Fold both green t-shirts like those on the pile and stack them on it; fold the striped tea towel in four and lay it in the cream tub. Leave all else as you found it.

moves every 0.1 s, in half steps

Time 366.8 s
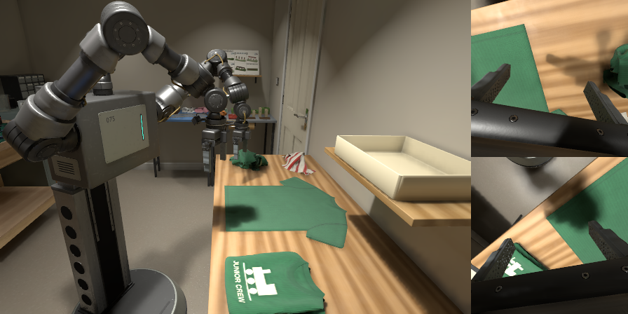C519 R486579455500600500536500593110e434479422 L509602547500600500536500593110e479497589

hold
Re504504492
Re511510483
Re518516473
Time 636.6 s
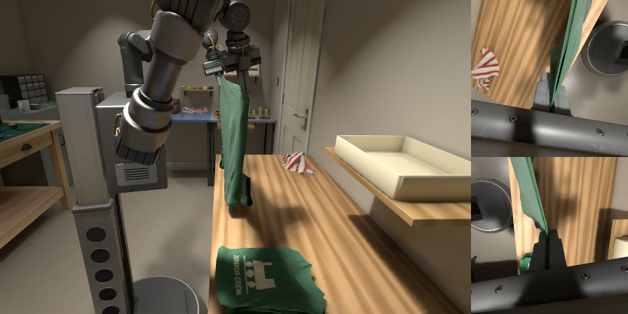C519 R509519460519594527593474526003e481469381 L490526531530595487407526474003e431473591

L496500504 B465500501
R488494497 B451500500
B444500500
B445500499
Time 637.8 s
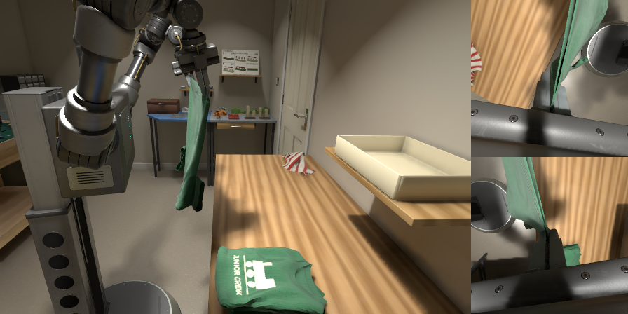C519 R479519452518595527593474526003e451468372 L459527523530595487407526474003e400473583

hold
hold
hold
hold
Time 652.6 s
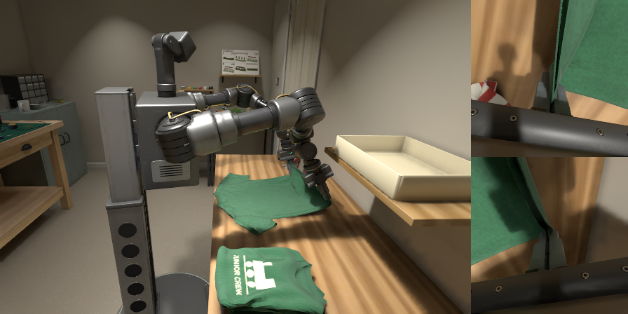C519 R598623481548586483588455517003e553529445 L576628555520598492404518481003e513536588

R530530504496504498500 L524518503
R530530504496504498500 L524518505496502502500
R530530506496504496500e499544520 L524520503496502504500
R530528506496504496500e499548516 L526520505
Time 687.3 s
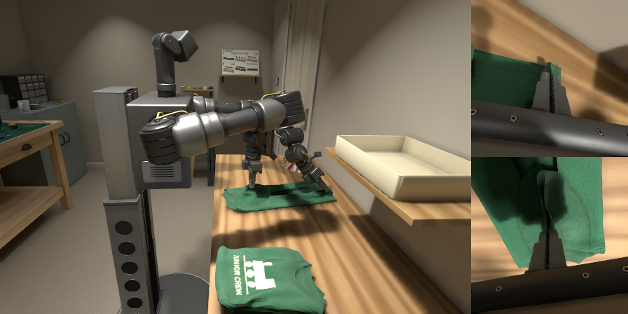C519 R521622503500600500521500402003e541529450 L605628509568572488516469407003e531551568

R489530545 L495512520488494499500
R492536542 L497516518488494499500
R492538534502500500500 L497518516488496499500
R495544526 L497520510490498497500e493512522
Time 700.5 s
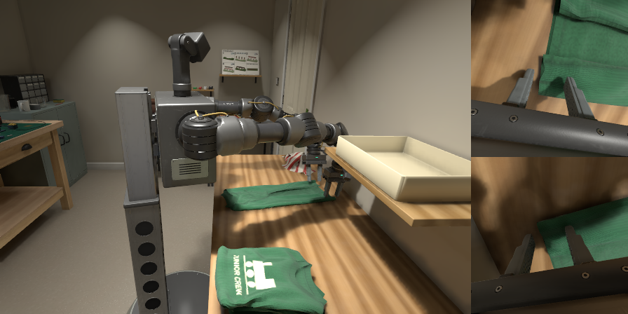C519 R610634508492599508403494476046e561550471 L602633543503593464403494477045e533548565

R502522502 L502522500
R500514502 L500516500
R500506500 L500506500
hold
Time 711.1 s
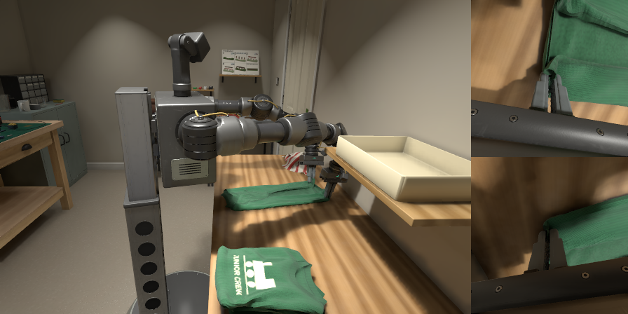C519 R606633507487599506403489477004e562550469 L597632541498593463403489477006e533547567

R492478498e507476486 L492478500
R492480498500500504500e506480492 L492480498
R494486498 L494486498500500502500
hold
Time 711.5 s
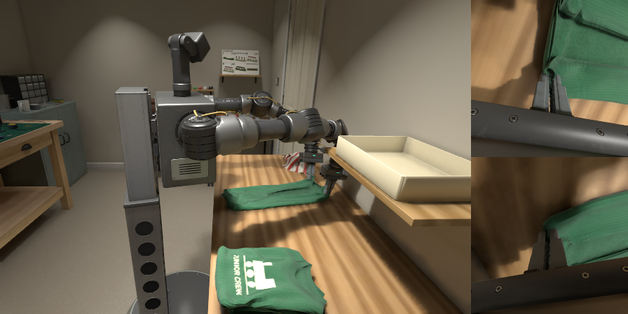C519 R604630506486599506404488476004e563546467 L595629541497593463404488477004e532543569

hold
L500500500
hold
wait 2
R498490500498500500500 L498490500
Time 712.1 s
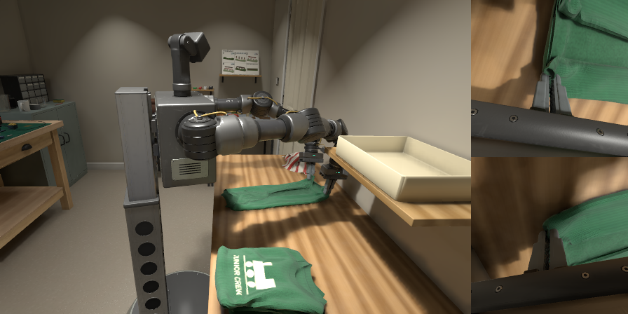C519 R604630506486599506404487477004e563545467 L595629541497593463404487477004e532543568

R496480500 L496480500
R494472500498500498500 L496472502
R492472500498500498500 L494472502
R494472500 L496470500
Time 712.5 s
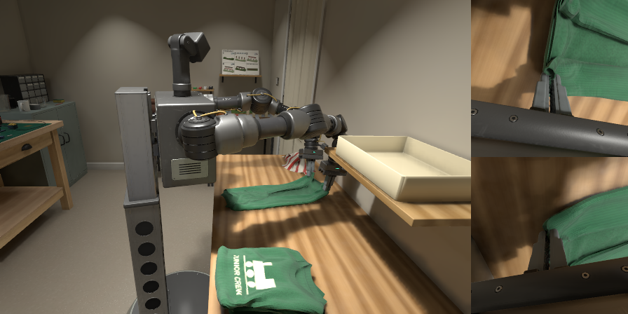C519 R603625506487599505403488477004e564542466 L595624541497593463404487477004e532540570

R496476500496500500500 L494474500
R498484500 L496482500
R498492500
hold
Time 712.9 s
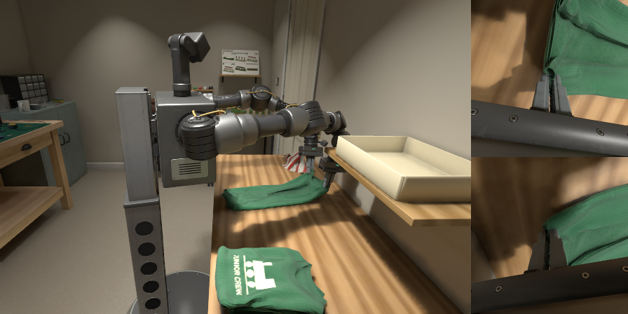C519 R603622506487599503403488477004e563540467 L594621541497593462404487477004e531536571

L500500500500500498500
hold
L500500500
hold
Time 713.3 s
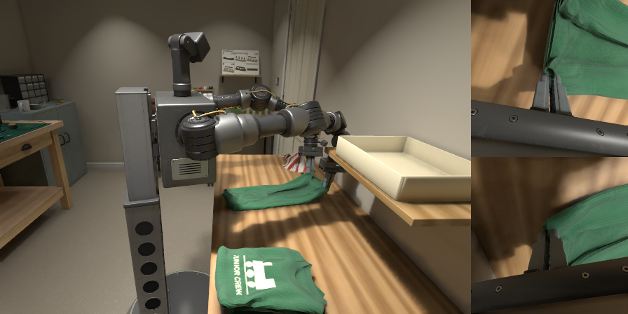C519 R603622506487599503403488477004e563540466 L594621541498593462403488477004e531536572

hold
hold
hold
hold
B491500500
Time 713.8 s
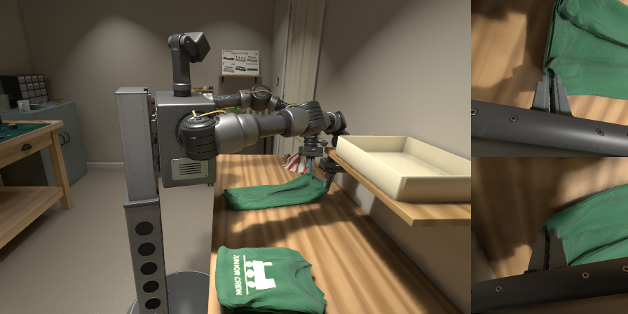C519 R603622506487599503403488477004e563540466 L594621541498593463403488477004e531536572

B476500500
B459500500
B448500500
B445500500
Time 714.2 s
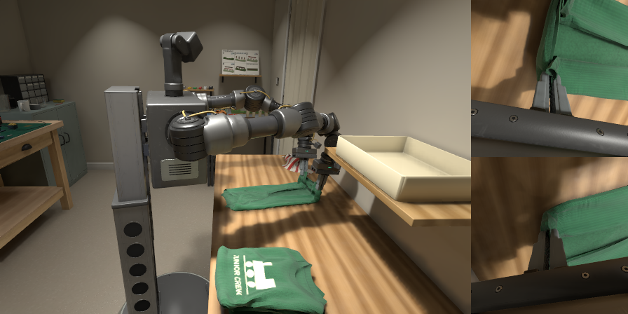C519 R592623503486599503404487477004e550539461 L583622537497593462404487477004e517535569

R482492493502500498500 B448500500
B460500500
B474500500
hold
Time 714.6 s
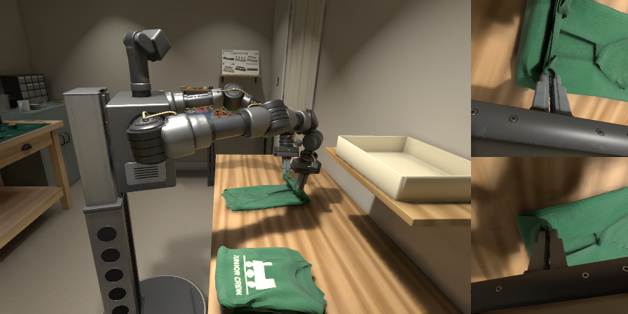C519 R571620497488599504403489477004e534539456 L563619531499593463403490477004e501536563

hold
hold
hold
hold
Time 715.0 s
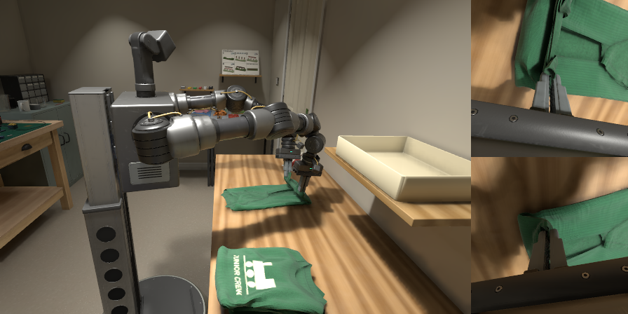C519 R573622497487599504404488477004e533540457 L564621532498593462403488477004e501536563

hold
hold
hold
hold
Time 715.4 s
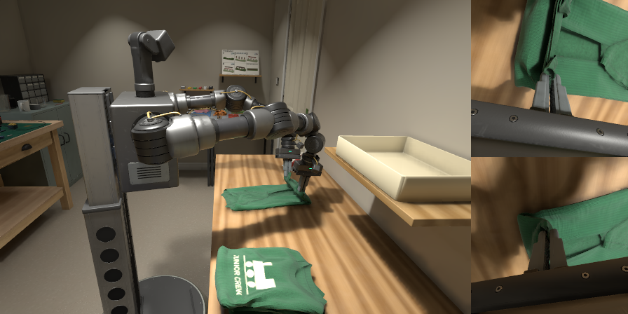C519 R573623497486599504404488477004e533540457 L565622532498593462404488477004e501536563

hold
R476506495504500496500 L478504499504500494500
R458508494509500490500 L458510496509500490500
R444506493513500485500e543482372 L442510495511500487500
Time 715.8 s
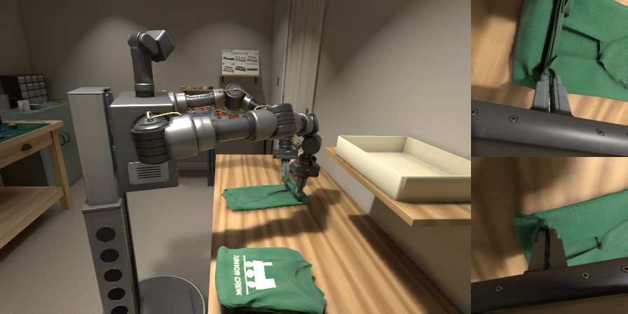C519 R569624496489599505403490477004e537539447 L561623532501594465403492476004e499534568

R440500495515500485500 L438504491511500485500
R436502492513500485500 L438504493509500484500
R436504492513500487500 L440506493509500486500
R438506491511500487500 L442506491509500486500
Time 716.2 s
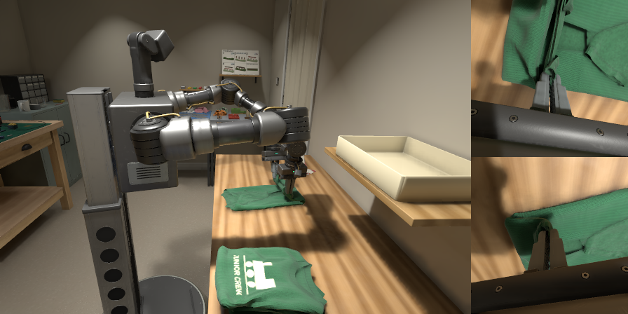C519 R560624495499599513403502476004e542538429 L551623530509595470403502476004e494530580

R439504489511500489500 L441506487509500488500
R439502487509500488500 L439502485507500488500
R439500487507498488500 L439502487505500488500
R441502485505498488500 L441502487505500486500
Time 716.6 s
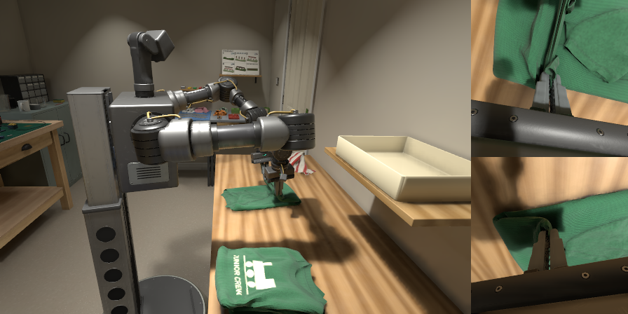C519 R547625493508598520403512477004e543539421 L539624527518595476404512476004e490528585

R441504485505498488500 L441504487507500488500
R441504485505500488490 L441504485507500488500
R441504485505500488500e500496502 L441504485507500488500
R441504485505500488500 L441504485505500488500
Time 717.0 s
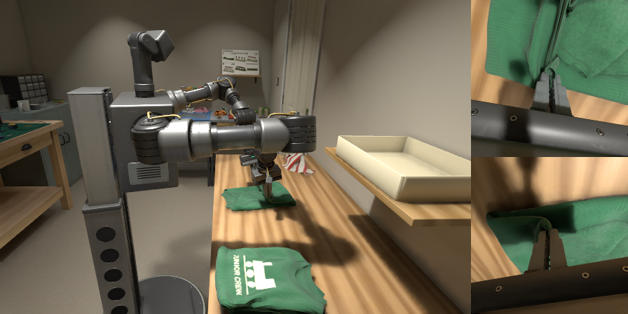C519 R536625490515596523405521477004e543540419 L528625525526594479405521477004e489527587

R439504487505500488500 L439504487505500488500
R441504485505500488500 L439506487505500488500e507494484
R441504485505498488500 L441506485505500488500
R441506485505498488500e493486552 L443506483505500488500
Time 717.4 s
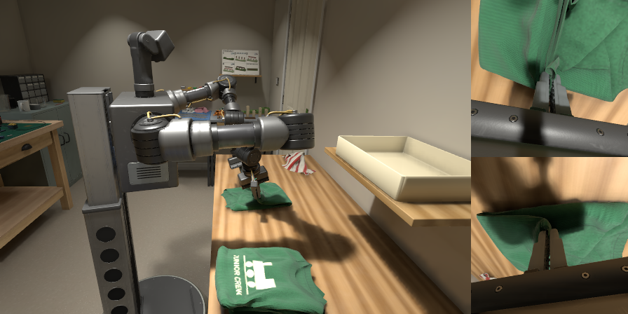C519 R525626487523594526407529478004e543540423 L516626522533593482407529477004e490526585

R439508487503500488500e488468573 L441508485505500488500
R441510489503500488500e479456595 L441510487507498488500
R441512487503500490500e470458606 L441512487507498490500
R443514485505498490500e457464622 L443514485507498490500
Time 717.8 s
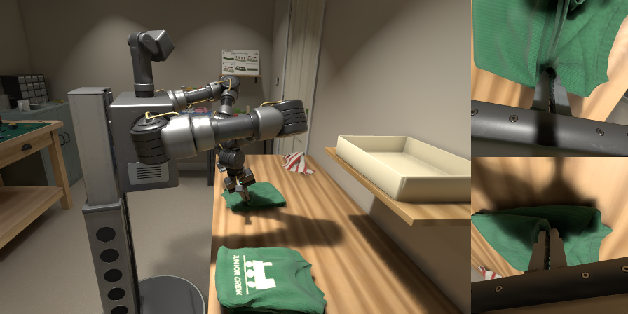C519 R514628485530591529410536478004e539533440 L505628519540591485410536478004e495526576

R447514485505500490500e444470635 L447516487505500490500
R465510490e454484602 L463512490
R484504497e477494547
R498502500500500500500e496498508
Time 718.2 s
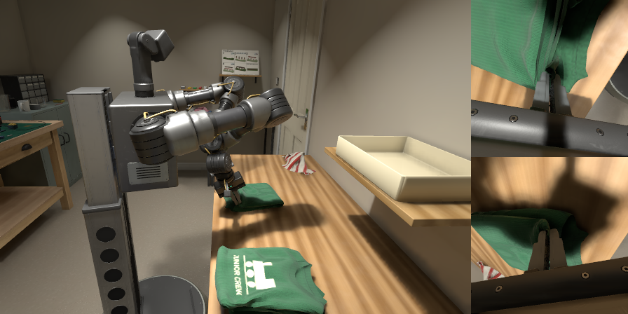C519 R506630483534589531411541479004e531530458 L498630518544589487411541478004e499527563

Re498498502
hold
L498500500
hold
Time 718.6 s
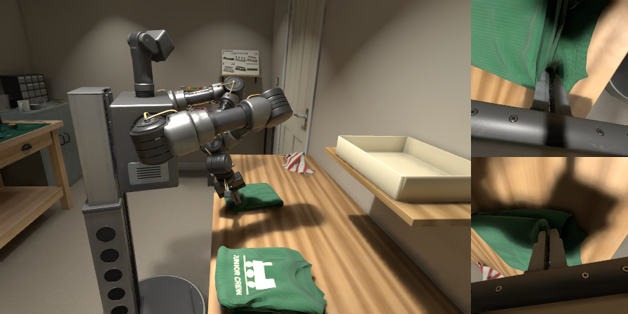C519 R506630483533589531411541478004e531529458 L498630517544589487411540478004e499527563

hold
hold
hold
hold
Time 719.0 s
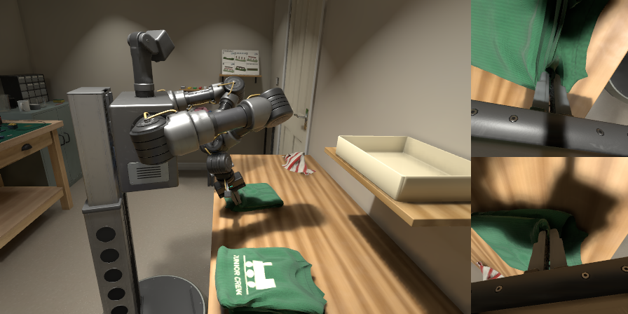C519 R506630483533589531411541478004e531529458 L498630517544589487411540478004e499527563

R492498498500500504513 L494498498500500504513
R486498495497500510530 L486498497499500510530
R482498493497500514500 L482498495497500514500
R480500495497500516530 L480500495497500514513
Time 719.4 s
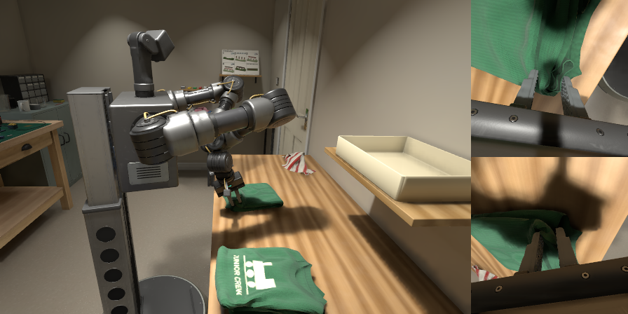C519 R504630482528591530409535478028e533529454 L496630517538591486409535478037e499526565

R480500495497500516500 L480500493497500514500
R478502495495500516504 L478502495497500514500
R478502493495500514500 L478502493495500516500
R476502495497500514500 L476502495495500516503
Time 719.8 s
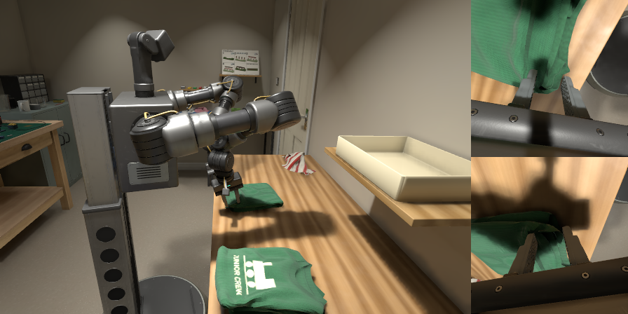C519 R500630481519594528406525477039e536530447 L492630516529594484406526477040e498526568

R476502495497500514500 L476502495495500516500
R476502495497500514500 L476502495497500514500
R484500497497500510500
hold
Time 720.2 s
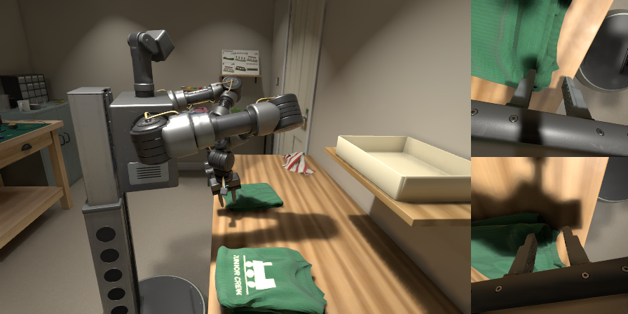C519 R497630480512596526404518477039e538532444 L488630515522596483404518477040e497527571

L498500500
hold
hold
hold
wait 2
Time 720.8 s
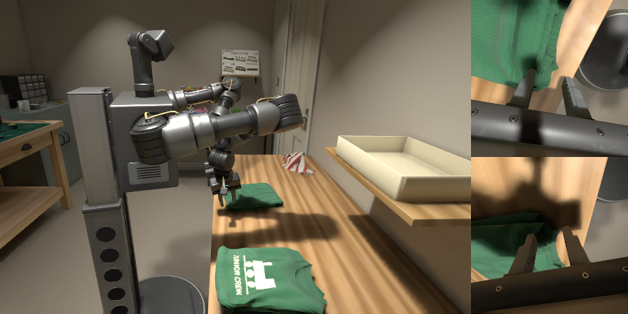C519 R496630480511596526404517477039e538531443 L488630515522596483404518477040e497527571

R508474500500500504505 L506472504498500506504
R518450501498500508500 L515448511495500510505
R536444504497500510500 L533444516495500512500e457442558
R552462509497500510500 L549462517497500510500e465466550
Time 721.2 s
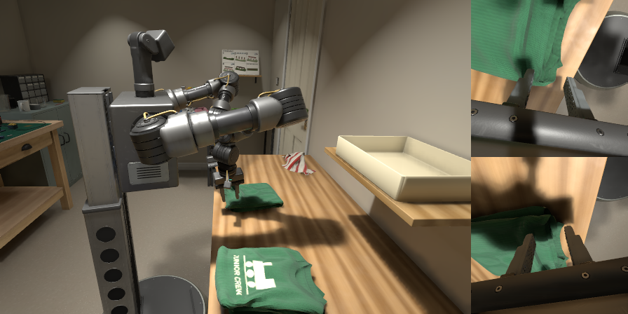C519 R499623481508597525404514477044e538525435 L491623517518597481404513477045e492520578

R571478516499500510500 L571478518497500510500e472484542
R587486521499500510500 L587486519497500510500e480496537
R591492523497500510500 L591492521497500510500
R589494523497500510503 L591494523497500510500
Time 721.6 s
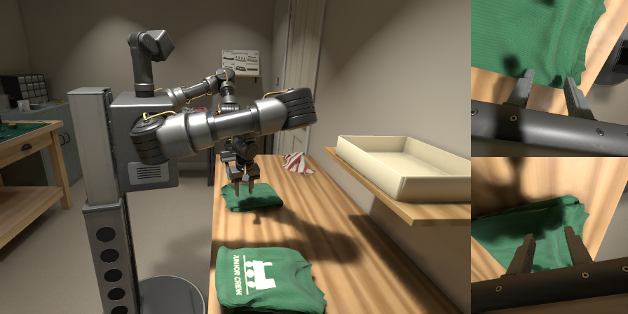C519 R512620483502597524403508477044e540525420 L503620519512597480403507477045e488518585

R585498523497500510500 L585500521497500510500
R581502521497500510500 L583504521497500510500
R581508521497500510500 L581508519497500510500
R581512521497500510500e501510512 L581510521497500510500
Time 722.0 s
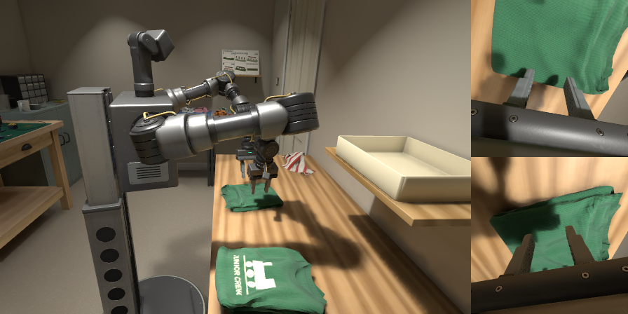C519 R530620488494597522403500476047e541527417 L521621524505597478403499477045e489521585

R579514520497500510500 L577514520497498510500
R577516518498500508500 L577516520498498508500
R575522518500500508500 L575524518498500508500
R569528516500500506500 L569530516500500506500
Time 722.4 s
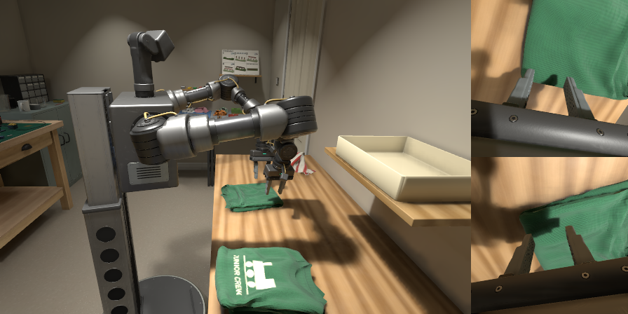C519 R544623492488597520403493476047e542530422 L536624528499597476403493476045e493526579

R547524511 L547524511500500504500
R522510505
hold
hold
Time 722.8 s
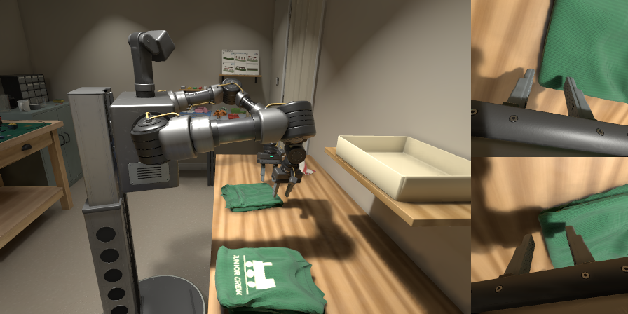C519 R551626493486597520403491476047e542533425 L542627529496597476403490476045e496529575

R498498500500502500500 L500498500
hold
hold
R500512500 L500510500
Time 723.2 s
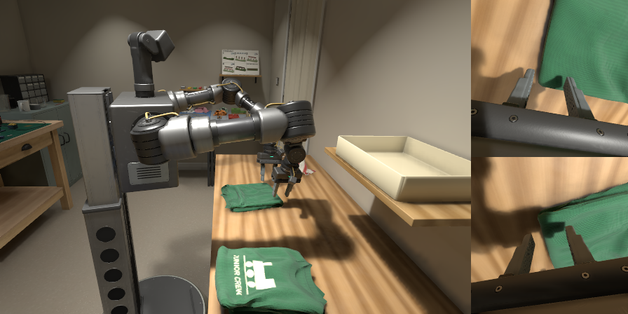C519 R551626493487597520403491477047e542533425 L542627529497597476403491476045e496529575

R500522500 L502520498
R502532500 L504530498
R504532500 L506532498
R502532498498500502500 L506530498
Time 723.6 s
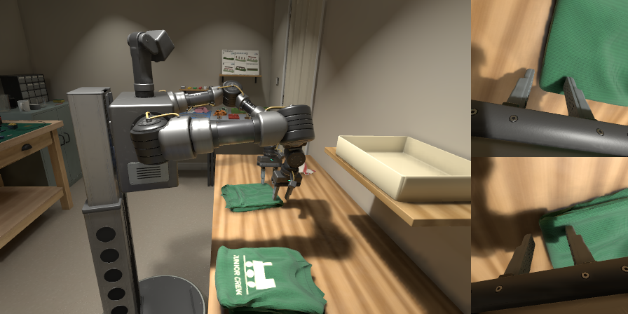C519 R551631493487597520403491477047e542537426 L543631529497597476403491476045e497533574

R502528498 L504526498
R500518500 L502518498
hold
hold
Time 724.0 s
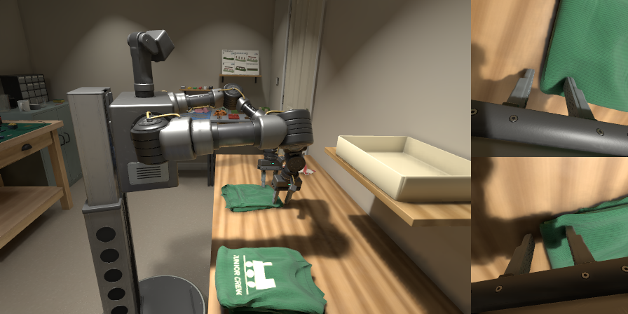C519 R551635493486597519403490477047e542539427 L543635529497597476403491476045e497535573

R500500500
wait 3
R500502500
R500504500 L500504498
R500506502
R500506502
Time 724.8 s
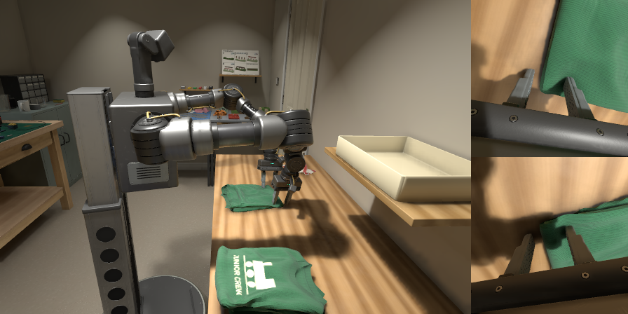C519 R551635493486597519403490477047e542540427 L543635528497597476403491476045e498536573

R500506502 L500504500
hold
R498504500500500500494 L498506498502500500496
R496504500 L496504498
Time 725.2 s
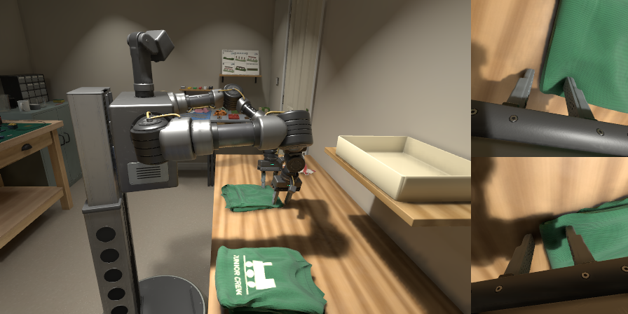C519 R551636493486597519403490477047e542540427 L543636528497597476403491476043e498536573

R494504500500500500489 L494504498500502502493
R494504500500500502500 L494504500
R496504498500500502495 L496506500498500504495
R494506498500500504500 L494506498
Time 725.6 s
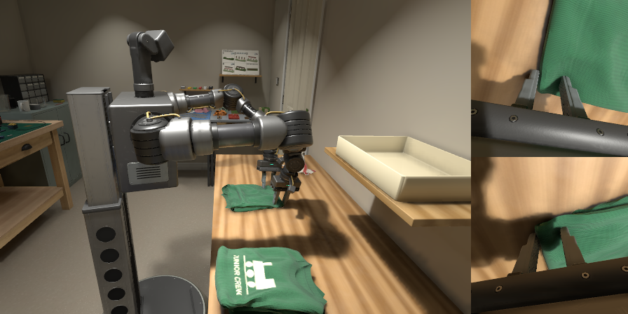C519 R550636493485597519403489477032e542540427 L542636528495597476403489477032e498536573

R494506498500500504494 L494506498500500504494
R492506500498500506500 L492504498500500504500
R494506500498500506494 L494506500498500506494
R494506500498500506500 L494506500498500508500
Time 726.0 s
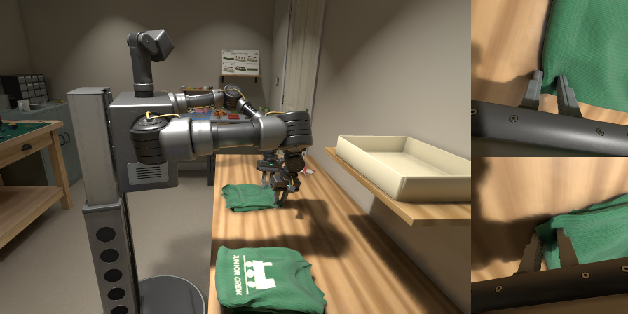C519 R549636493481597518404486477022e542541428 L541636527493597475404487477022e498536572

R494506498500500508494 L494508500498500508494
R492508498498500508500 L492506498499500510500
R494508498497500510494 L494506500497500510494
R494506498495500512500 L492506500497500514500
